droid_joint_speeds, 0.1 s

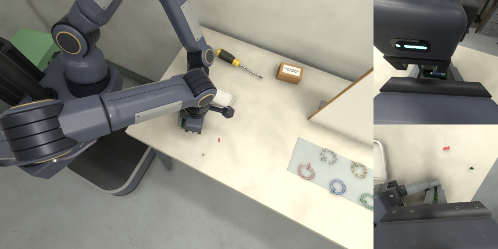R joints -30 70 20 56 144 -74 38, 507 151 20, 0 -2 -100, 30 -95 2, 8. L joints 22 40 1 105 58 50 39, 489 150 15, 26 -83 -49, -95 -30 0, 59. Torso joints 420. Camera 612 -83 649, -19 33 -92, 88 47 -2

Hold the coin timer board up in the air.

[-0.01, -0.07, 0.03, -0.03, 0.02, -0.10, -0.02, 0.92, 0.00, 0.00, 0.00, 0.00, 0.00, 0.00, 0.00, 0.56, 0.000]
